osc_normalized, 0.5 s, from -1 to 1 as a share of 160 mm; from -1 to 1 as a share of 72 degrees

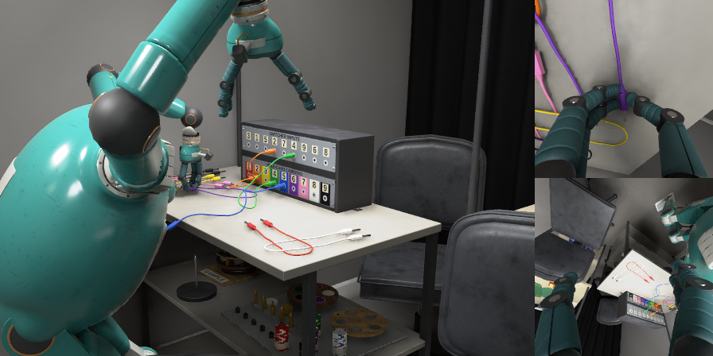R 280 -402 392, 25 25 -94, -83 55 -7, 126, tips 0 -75 146, 12 74 147, -12 74 147. L 307 509 28, -5 6 -100, -74 -67 -1, 6, tips 0 10 144, 12 -12 146, -12 -12 146. Base. Camera -17 -1315 490, 30 92 -23, 95 -31 0

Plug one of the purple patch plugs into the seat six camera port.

[0.000, 0.000, 0.000, 0.000, 0.000, 0.000, -1.00, 0.000, 0.000, 0.000, 0.000, 0.000, 0.000, 0.000, 0.000, 0.000, 0.094, -0.392, 0.336, -0.032, 0.084, -0.293, 1.00, 0.000, 0.000, 0.000, 0.000, 0.000, 0.000, 0.000, 0.000, 0.000, 0.000, 0.000, 0.000]
